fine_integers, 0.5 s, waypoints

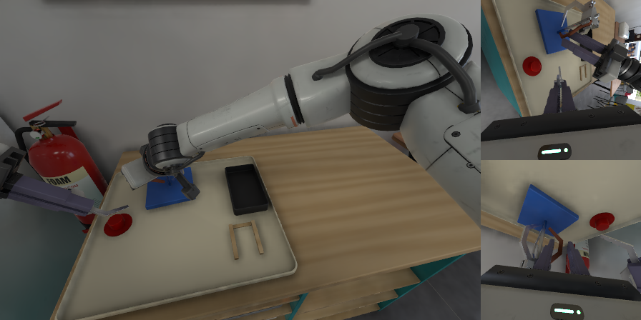R 568 189 104, 54 46 -71, -63 77 2, 34. L 445 278 143, 5 -70 -71, 6 -71 70, 5. Base. Camera 155 -10 472, 77 -9 -63, -12 -99 0
56752,18915,10379,-7942,22490,3525,3423,44491,27814,14304,23583,963,356,550,0,0,0

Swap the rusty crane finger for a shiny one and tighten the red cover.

56974,19089,10179,-7992,22430,3550,23,44479,27824,14331,23492,999,394,0,-1,-6,-3
